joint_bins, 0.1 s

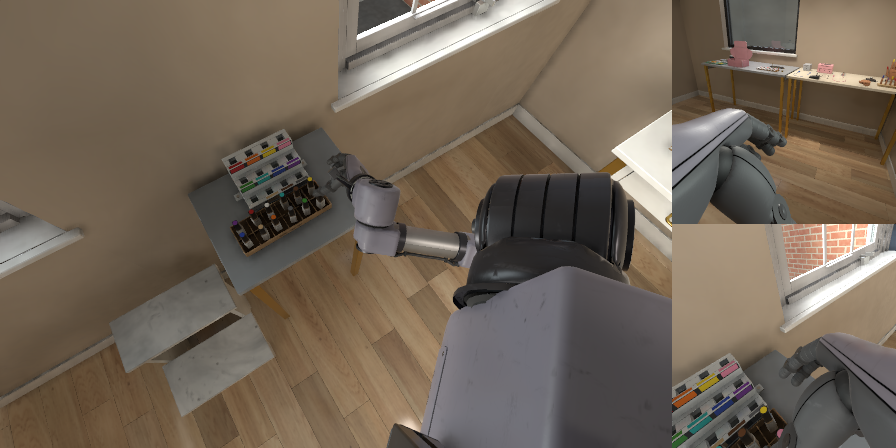R joints -32 21 129 -26 -71 129, 344 -423 997, 69 6 -72, -5 -99 -12, 80, tips 15 -1 125, 25 93 126, 5 95 125, -11 40 66, -27 38 60. L joints 4 5 105 -40 -75 103, 515 413 1033, 63 9 -77, 4 -100 -9, 96, tips 15 12 123, 26 -105 124, 5 -106 125, -16 -106 122, -40 -102 103. Torso joints 645. Base. Camera 181 -55 1654, 14 -37 -92, -94 -35 0

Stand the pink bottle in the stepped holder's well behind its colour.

124 142 125 136 146 121 163 128 131 128 128 125 128 128 125 128 128 128 128 128 128 128 128 128 128 128 128 128 255 128 128 128 128 128 128 128 128 128 128 128 128 128 128 128 128 128 128 128
